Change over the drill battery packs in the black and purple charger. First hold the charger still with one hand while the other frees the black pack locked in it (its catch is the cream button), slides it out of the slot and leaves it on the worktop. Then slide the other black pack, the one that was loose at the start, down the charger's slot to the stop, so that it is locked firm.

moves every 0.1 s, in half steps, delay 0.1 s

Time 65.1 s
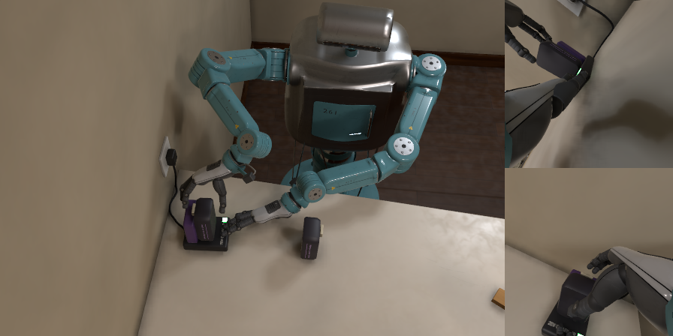C553 R454803444483590459402487513081t515499625i521595625m504595625e457761527 L487848446472591468591536522035t556396575i525351587m504342596e590812491

R496502496 Li507513516
Lm502511512
Li507514517m502512513
Li507516518m502512513
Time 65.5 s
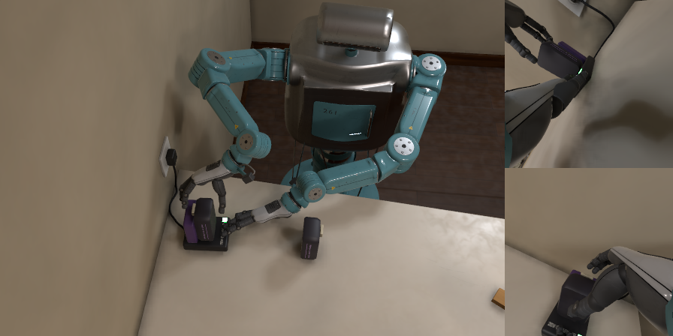C553 R453803444483590459402487513081t515499625i521595625m504595625e457761527 L487848446472590468590536522034t556396575i526351589m505343597e590812491

Lm502512513
R498504496t500504500i500495500m500495500 Li507516517m502512513
R498508496 Li507517518m502513514
R496510494 Li507518518m501514514
R496512492t500499500m500499500 Li507519519m501514515
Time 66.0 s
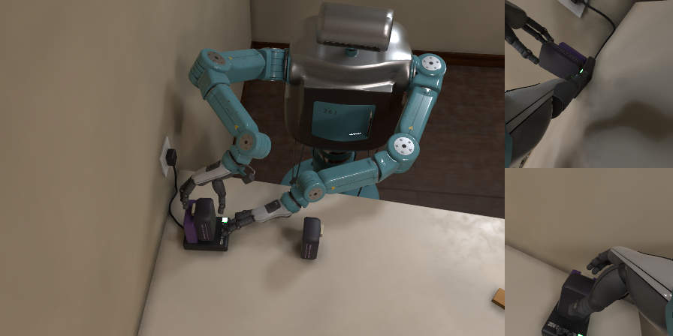C553 R453803444483590459402487513074t515502625i521591625m504591625e457761527 L487847446471590468590537522033t556396575i526352591m505344599e590812491

R496512492t500510500i500493500m500496499 Li507519519m501515515
Rt500501500i500499500m500499500 Li507520519
R498504496t500506500i500496500m500497500 Li508519518
Rt500499499i500497500m500497500 Li508520519m501515514
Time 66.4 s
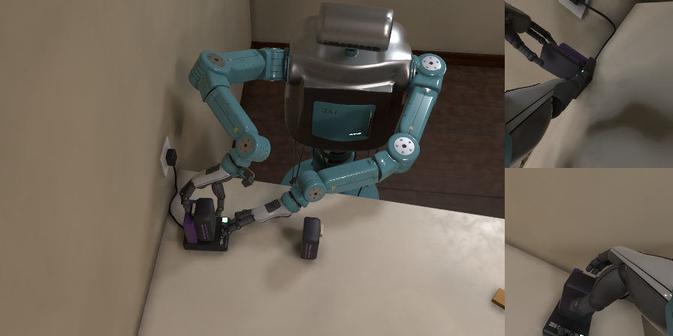C553 R453805443483590459402487513065t516507625i521586625m504588625e457762526 L486847446471590468590537522032t556396575i526353593m504346601e590812491

Rt500502499i500495500m500495500 Li508521519
Rt500503500i500495500m500495500
Rt499505500i500495500m500495500 Li508521519
Rt500505500i500495500m500495500 Li508522519
